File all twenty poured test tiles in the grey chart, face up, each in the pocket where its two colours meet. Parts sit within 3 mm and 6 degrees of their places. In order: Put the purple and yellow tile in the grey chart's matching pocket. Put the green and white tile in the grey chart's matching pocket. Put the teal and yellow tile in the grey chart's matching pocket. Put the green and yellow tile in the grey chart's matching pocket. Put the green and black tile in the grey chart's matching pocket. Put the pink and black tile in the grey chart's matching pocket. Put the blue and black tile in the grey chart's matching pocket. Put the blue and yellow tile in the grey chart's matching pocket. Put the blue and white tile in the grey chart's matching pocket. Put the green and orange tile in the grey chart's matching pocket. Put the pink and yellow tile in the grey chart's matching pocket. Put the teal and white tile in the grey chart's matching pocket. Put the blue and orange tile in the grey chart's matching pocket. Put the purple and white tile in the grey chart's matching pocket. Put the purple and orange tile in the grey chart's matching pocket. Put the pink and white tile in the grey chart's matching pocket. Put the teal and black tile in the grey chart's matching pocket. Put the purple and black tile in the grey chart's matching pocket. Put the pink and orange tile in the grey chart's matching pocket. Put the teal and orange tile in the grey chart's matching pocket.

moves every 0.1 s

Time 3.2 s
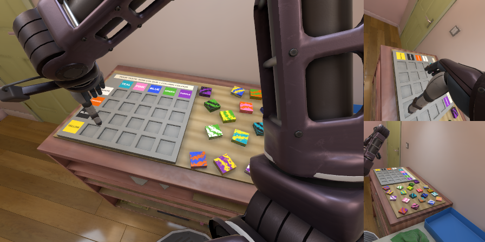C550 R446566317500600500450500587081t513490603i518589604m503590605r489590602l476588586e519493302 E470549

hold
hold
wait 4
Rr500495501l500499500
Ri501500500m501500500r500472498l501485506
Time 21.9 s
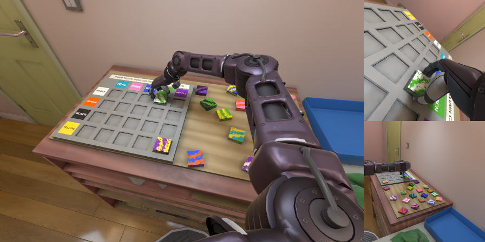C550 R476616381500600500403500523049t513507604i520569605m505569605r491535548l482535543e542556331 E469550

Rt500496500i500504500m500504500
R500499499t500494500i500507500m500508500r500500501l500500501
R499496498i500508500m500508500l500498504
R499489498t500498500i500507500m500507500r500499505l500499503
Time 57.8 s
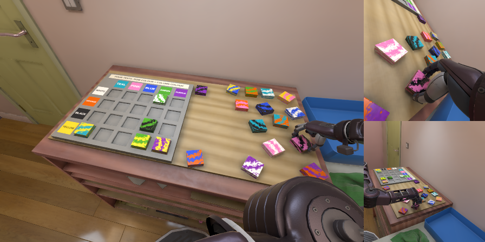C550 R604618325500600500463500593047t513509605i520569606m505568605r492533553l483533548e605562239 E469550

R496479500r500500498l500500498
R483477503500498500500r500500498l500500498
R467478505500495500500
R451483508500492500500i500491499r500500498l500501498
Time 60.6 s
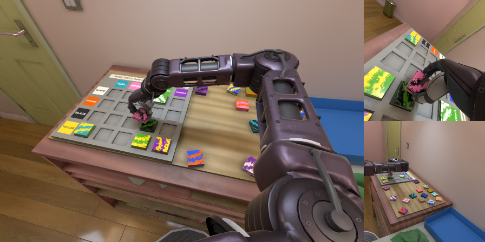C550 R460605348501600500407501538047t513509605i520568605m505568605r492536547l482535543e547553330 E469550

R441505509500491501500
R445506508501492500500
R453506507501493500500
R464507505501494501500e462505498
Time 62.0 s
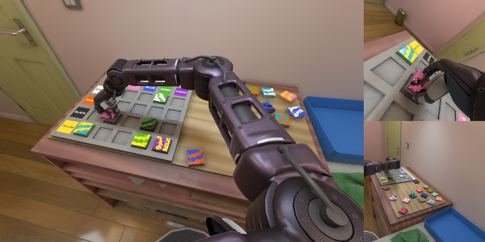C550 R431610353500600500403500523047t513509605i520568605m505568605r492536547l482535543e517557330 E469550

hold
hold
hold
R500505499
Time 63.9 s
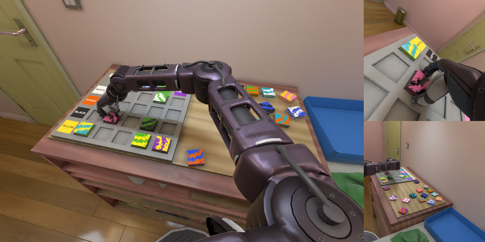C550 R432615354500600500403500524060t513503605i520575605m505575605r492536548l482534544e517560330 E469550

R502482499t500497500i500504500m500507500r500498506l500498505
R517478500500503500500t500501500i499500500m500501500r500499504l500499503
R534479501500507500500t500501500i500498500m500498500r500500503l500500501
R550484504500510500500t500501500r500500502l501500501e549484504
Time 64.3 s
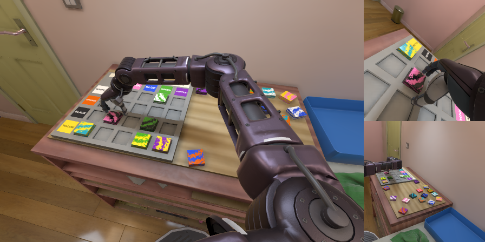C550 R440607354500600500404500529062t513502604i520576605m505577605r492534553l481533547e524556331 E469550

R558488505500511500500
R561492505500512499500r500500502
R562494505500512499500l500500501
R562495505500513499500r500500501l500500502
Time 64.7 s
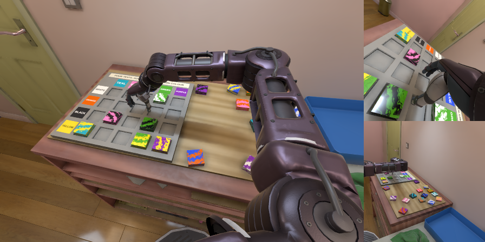C550 R463604356500600500410500544062t513502604i520576605m505576605r492534555l482533548e546552330 E469550

R562496505500512500500
R562496505500512500500
R562497505500512500500
R562498505499513499500
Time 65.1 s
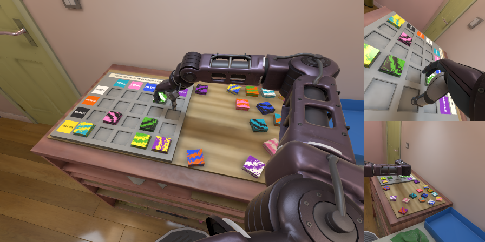C550 R487603359499600501419499558062t513502604i520576605m505576605r492534555l482533550e566552323 E469550

R562499505499513499500
R562499506500513499500
R562500506500512500500
R563500506500512500500
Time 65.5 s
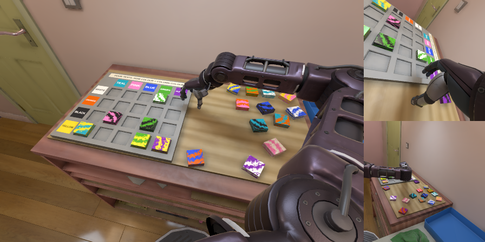C550 R511603361499600500430499571062t513502604i520576605m505576605r492534555l482533550e582553311 E469550

R563500505500512500500
R561501505500513499500
R561501506500513499500
R562502506500513499500
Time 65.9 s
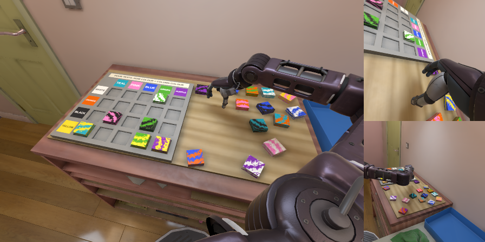C550 R535603363500600500443500582062t513502604i520576605m505576605r492534555l482533550e594553298 E469550

R562502506500512500500
R561503506500512500500
R561503506500512500500
R562505506500513499500
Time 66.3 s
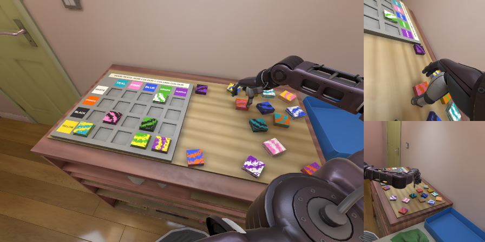C550 R559605366499600500457500590062t513502604i520576605m505576605r492534555l482533550e600552287 E469550

R560506506500513499500
R554507506500511499500
R547507505500510500500
R536508504500507500500
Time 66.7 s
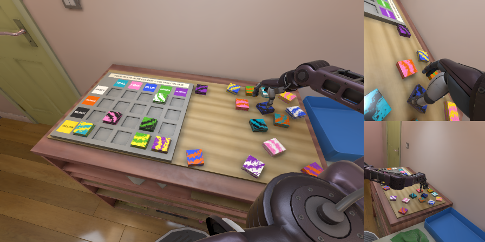C550 R580608368499600500470500596062t513502604i520576605m505576605r492534555l482533550e602552282 E469550

R527508502500506499500
R517508501500504499500
R509507501
hold
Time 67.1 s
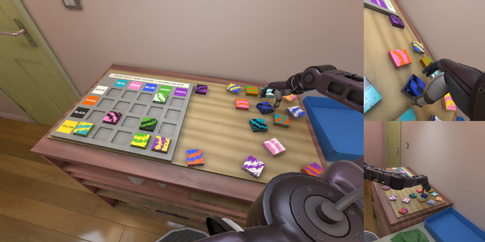C550 R587611368500600500475500597062t513502604i520576605m505576605r492534555l482533550e602552282 E469550

R500501500
hold
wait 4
R497500501
hold
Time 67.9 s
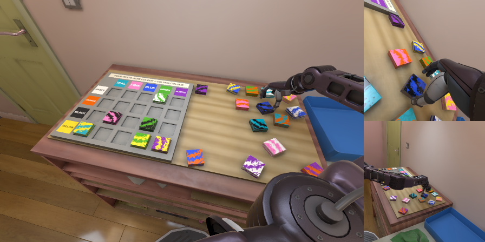C550 R586611368500600500475500597062t513502604i520576605m505576605r492534555l482533550e602552282 E469550

hold
hold
R499506499
R499513499
R499516499
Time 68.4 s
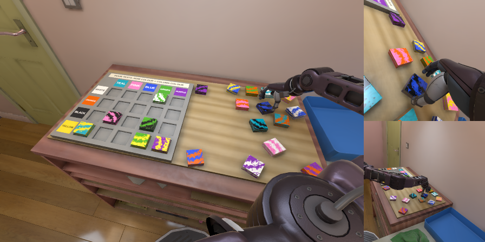C550 R586613368500600500475500597062t513502604i520576605m505576605r492534555l482533550e602552283 E469550

R498514500
R498508500
hold
hold
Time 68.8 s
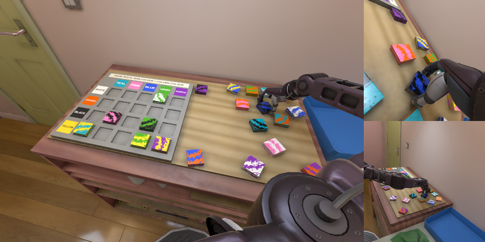C550 R586617368500600500475500597062t513502604i520576605m505576605r492534555l482533550e601552284 E469550

hold
R499500499t500512500i500488500m500488500
R499501499
Rt500511500i500489500m500488500
Rt500502500i499500500m500500499
Rt501510499i499497499m500497499r500500499l500500499
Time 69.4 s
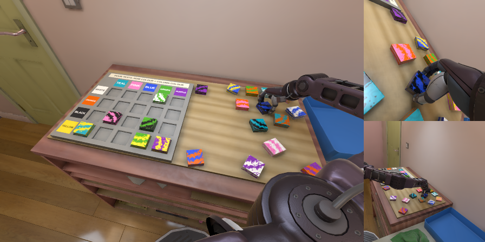C550 R586617368500600500475500597049t512507605i520569606m505569605r492534555l482533550e601552284 E469550

Rt501517498i499493499m500494498r500500497l500500498
R499497500t501518498i499491499m500492499l501500498
R499493500t501519497i499489499m500490498l501500498
R499485500m499489498r500500498l501500498
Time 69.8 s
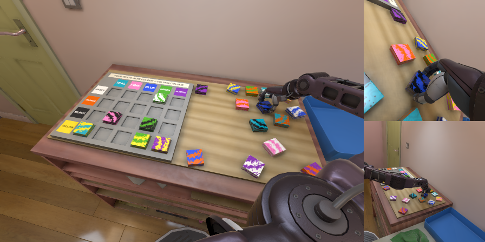C550 R587616368500600500475500597047t513509604i520568605m506569605r492534552l483533547e601552283 E469550

R496479499r500500498l500500498
R483475497500497500500r500500498l500500498
R468477495500493500500
R452481493500489500500m500491498r500500498l500500498
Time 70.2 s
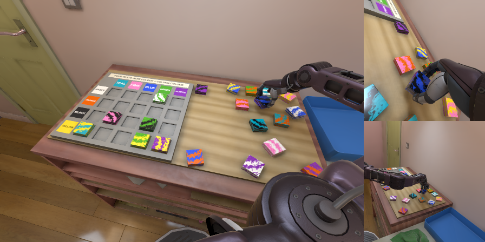C550 R579607367500600500469500595047t513509604i520568605m505568605r492534550l482533545e602551282 E469550

R444487492500488500500
R439490491500487500500
R439493491500486500500r500501498l500501499
R438495490500486500500
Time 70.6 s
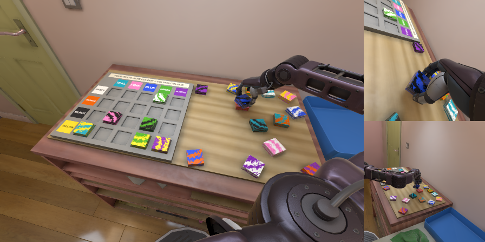C550 R557604364501600500453500588047t513509604i520568605m505568605r492534548l482534544e600551286 E469550

R438496490500486500500
R439496491500486501500
R439497491500486501500r499501499l500501499
R438498490500486500500
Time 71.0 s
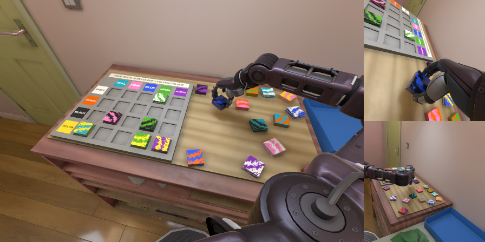C550 R533603361500600501438500578047t513509604i520568605m505568605r492535547l482535543e596552294 E469550

R438499490500486500500
R439499490499486500500
R439499491499486500500e472504533
R439499491500487500500e469503533
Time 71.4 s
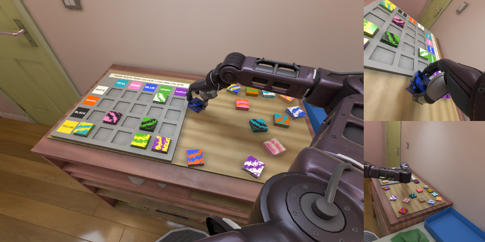C550 R510603358501600500424501565047t513509604i520568605m505568605r491536547l482535542e586555307 E469550

R439500490501487500500e465501532
R439501490500486501500
R439501490500486501500
R439503490500486500500
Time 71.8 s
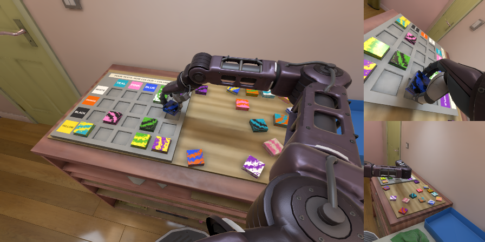C550 R487603354500600500414500551047t513509604i520568605m505568605r491536547l482535542e572555319 E469550

R439504490500487500500
R439504490500486500500
R440505490500487501500e450502518
R446506490501488501500t500519497i500490499r500501500e455503513
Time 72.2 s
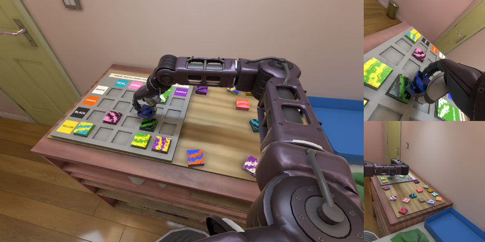C550 R464605351500600499406501534047t513509604i520568605m505568605r491536547l482535542e553557328 E469550

R454507492501490501500
R464508493500492500500
R473508495500494500500
R483507496501496500500
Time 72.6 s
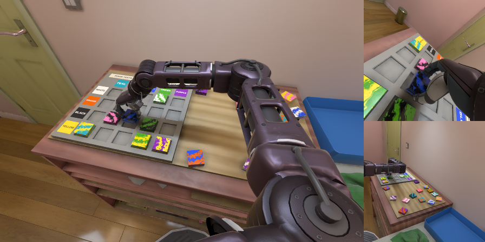C550 R451609349501600500403501524047t512509604i520568605m505568605r491536547l482535542e539560331 E469550

R490506497
R496504498500499501500
hold
hold
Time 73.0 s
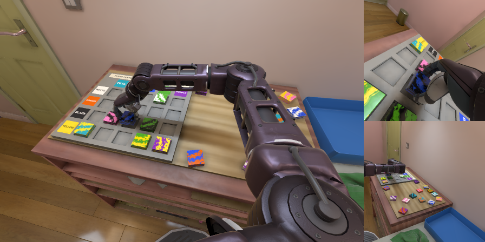C550 R449611349500600500403500523047t512509604i520568605m505568605r491536547l482535542e537561331 E469550

hold
R500499499
R500502499
R500506499501501500500
R500510498501502500500
R500510498
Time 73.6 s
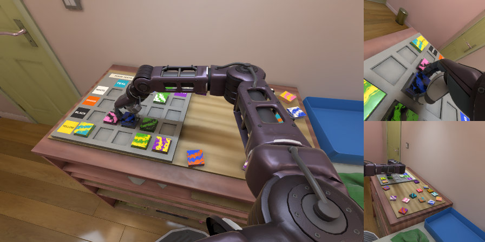C550 R449613349500600500403500524047t512509604i520568605m505568605r491536547l482535542e537562331 E469550

R500507498
R500505499t502520497
hold
hold
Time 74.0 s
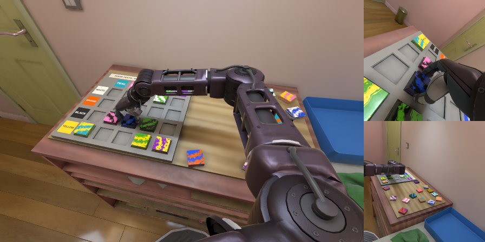C550 R449615349500600501403499525047t512509604i520568605m505568605r491536547l482535542e537564331 E469550

hold
R500502499t501510499i499495499m500495499
Rt499500500i499500500m500499500
R500502499t500498500i500502500m500502500
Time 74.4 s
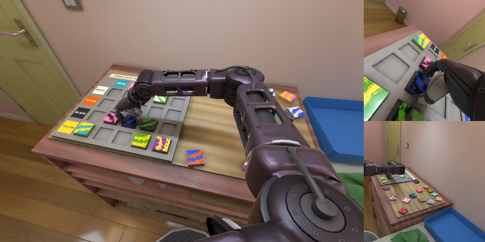C550 R449616349500600501403499525049t512507604i520569605m505569605r491536547l482535542e537564331 E469550

Rt500496500i501504500m500504500
R499499499t500494500i501508500m500508500r500500501l500500501
R499496499i500508500r500497503l500498504
R499489499t501496500i499504500r500499504l500499503
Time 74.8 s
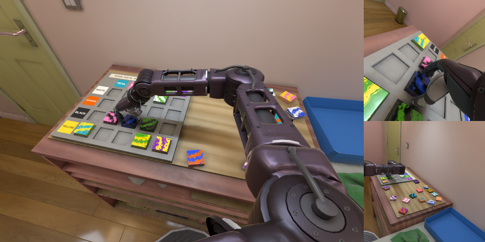C550 R449615349500600500403500525062t512502604i520577605m505576605r492535549l482534545e537564330 E469550

R502481500500501499500t501500500r500498504l501499505
R512478504500506499500r500500505
R524479510500512500500i500499500m500499500l501499503e522486499
R536484516500517500500r500500503l500499502e533489496
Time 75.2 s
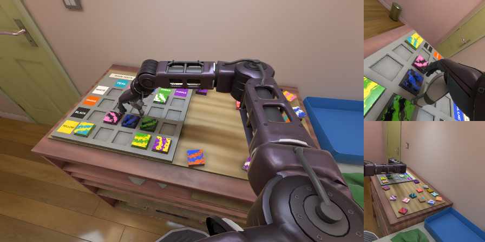C550 R455607352500600500406500534062t513502604i520576605m505576605r492534554l482533549e541559331 E469549

R542488518500519500500l500500501e535491494
R544492520500521500500l500500501e535494492
R544495519500521500500
R544496519500521500500
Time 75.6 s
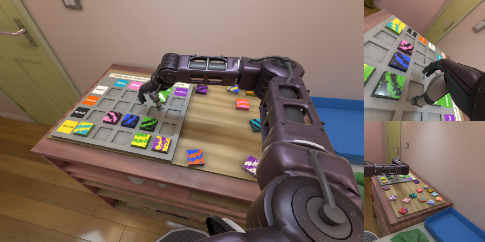C550 R472604359500600500419500559061t513502604i520576605m505576605r492534555l482533550e554556328 E469550

R544496520500521500500
R543497520500521500500
R544498520500521499500
R544499520500521499500
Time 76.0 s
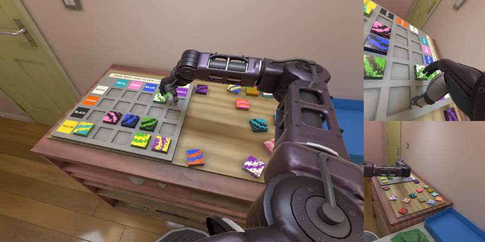C550 R489603367500600500439500579061t513502604i520576605m505576605r492534555l482533550e565556323 E469550

R544499519500521499500
R543499520500521500500
R544499520500522500500
R544500520500522500500e516496490
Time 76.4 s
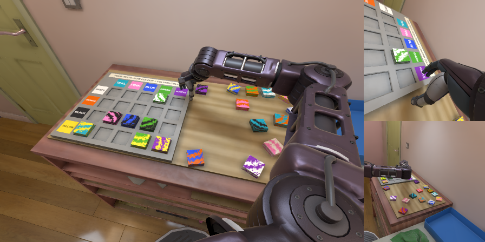C550 R506603375499600500463500593061t513502604i520576605m505576605r492534555l482533550e572556319 E469550

R544500520500521499500e513497491
R543500520501521499500e512496492
R544501520500521499500
R544502520501521500500
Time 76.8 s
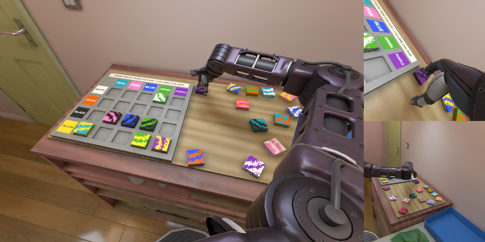C550 R524603383500600500491500600061t513502604i520576605m505576605r492534555l482533550e577554316 E469550

R544502520500521500500
R543503520500521499500
R543503520500521499500
R543505520501521499500
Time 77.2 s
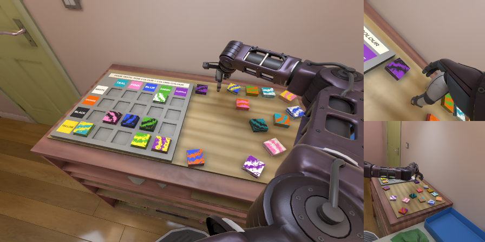C550 R541605391500600500519501598061t513502604i520576605m505576605r492534555l482533550e578555315 E469550

R543505519501521500500
R539506517500519500500
R534507515500517500500
R526508512500513499500
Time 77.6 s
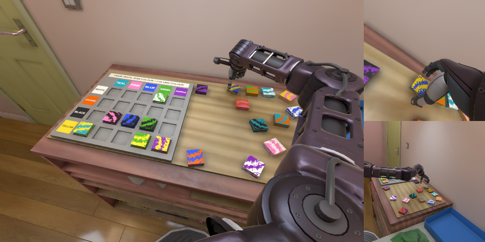C550 R555608398499600499542501591061t513502604i520576605m505576605r492534555l482533550e577556315 E469550

R520508509501510499500
R513507506501507499500
R507507503
R502504501
